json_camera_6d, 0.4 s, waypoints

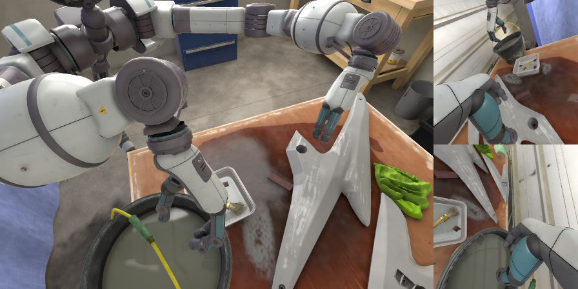R -64 150 403, -40 79 47, 86 49 -9, 53, tips 22 21 153, 30 94 154, 6 95 154. L 324 -60 647, 5 64 77, 53 -67 52, 74, tips 21 -10 153, 30 -105 154, 6 -105 155. Camera 668, -6 -62 -78
{"right": {"position": [-0.064, 0.150, 0.403], "rotation": [0.302, -0.366, 0.880, 0.865, 0.494, -0.091], "gripper": 0.053, "thumb": [0.022, 0.021, 0.153], "index": [0.030, 0.094, 0.154], "middle": [0.006, 0.095, 0.154]}, "left": {"position": [0.324, -0.060, 0.647], "rotation": [-0.845, -0.385, 0.371, 0.533, -0.666, 0.522], "gripper": 0.074, "thumb": [0.021, -0.010, 0.153], "index": [0.030, -0.105, 0.154], "middle": [0.006, -0.105, 0.155]}}

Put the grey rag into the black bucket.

{"right": {"position": [-0.020, 0.067, 0.357], "rotation": [0.301, -0.365, 0.881, 0.865, 0.493, -0.091], "gripper": 0.053, "thumb": [0.021, 0.021, 0.153], "index": [0.030, 0.095, 0.154], "middle": [0.006, 0.095, 0.154]}, "left": {"position": [0.324, -0.060, 0.646], "rotation": [-0.845, -0.385, 0.371, 0.533, -0.666, 0.522], "gripper": 0.074, "thumb": [0.021, -0.010, 0.153], "index": [0.030, -0.105, 0.154], "middle": [0.006, -0.105, 0.155]}}
